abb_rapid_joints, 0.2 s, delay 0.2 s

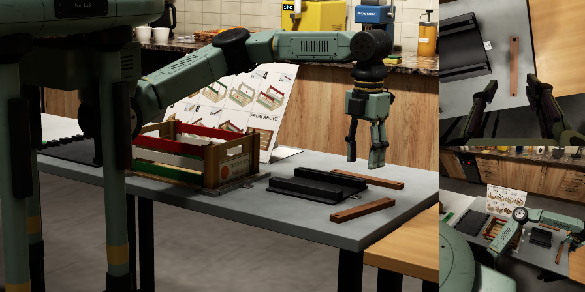R joints 11 111 88 83 70 95 -84, 555 -454 120, 0 1 -100, -19 -98 -1, 56. Torso joints 590. Base. Camera -871 -1167 522, 76 60 -24, 62 -79 1
MoveAbsJ [10.6,110.7,88.4,82.9,69.7,94.5,-83.5], vmax, fine, tool0;
g_MoveTo 56.1;
Set_torso [590.1];
Set_base [0.0,0.0,0.0];

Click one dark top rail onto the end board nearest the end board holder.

MoveAbsJ [10.7,104.9,92.3,86.1,75.4,88.9,-85.2], vmax, fine, tool0;
Set_base [-0.1,0.1,0.0];
